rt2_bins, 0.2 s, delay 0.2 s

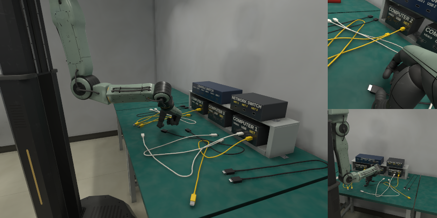R 458 55 836, -25 23 -94, 73 68 -3, 15, tips 22 32 128, 23 81 130, 8 52 89, -13 48 79. Base. Camera 392 -838 1211, 6 95 -30, 100 -7 -2

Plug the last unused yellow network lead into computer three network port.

0 128 128 132 128 128 128 220 128 128 128 128 128 128 128 128 128 128 128 128 128 128 128
